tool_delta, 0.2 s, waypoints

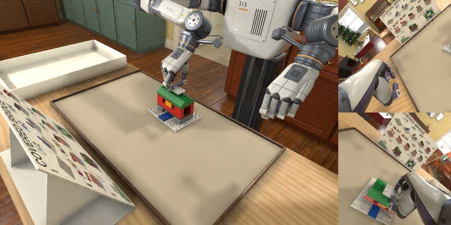R 32 401 695, 0 100 0, -76 0 -65, 8, tips 17 31 107, 18 62 108, 7 45 63, -10 42 56, -22 42 51. L 265 338 459, 0 100 0, 78 0 63, 5, tips 18 -32 106, 18 -61 108, 6 -44 74, -10 -40 66, -21 -39 60. Base. Camera 519, 2 59 81, 100 -3 0

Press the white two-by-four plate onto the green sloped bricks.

R500500503500500500492t500504498i501496498m500500500r500500500l501499501 L500500500500500500499t500500500i500500501m500500500r500500500l500500500 B500500500
